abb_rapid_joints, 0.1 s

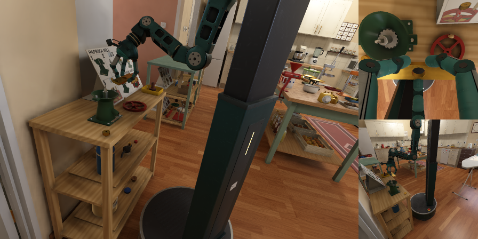R joints -23 3 112 39 -89 113, 395 210 194, 17 10 -98, 8 -99 -9, 36, tips 0 -23 150, 19 11 150, -29 17 153. Torso joints 829. Base. Camera -400 632 438, 62 -65 -43, -67 -73 15
MoveAbsJ [-22.6,3.1,112.0,39.0,-88.9,113.4], vmax, fine, tool0;
g_MoveTo 36.0;
Set_thumb [0.0,-22.9,150.0];
Set_index [19.2,11.1,149.8];
Set_middle [-29.3,16.9,153.1];
Set_torso [828.7];
Set_base [0.0,0.0,0.0];

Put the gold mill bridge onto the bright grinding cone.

MoveAbsJ [-31.0,10.1,106.0,34.9,-89.4,123.0], vmax, fine, tool0;
g_MoveTo 21.1;
Set_thumb [0.0,-16.2,147.2];
Set_index [9.2,5.0,145.2];
Set_middle [-8.9,5.1,144.3];
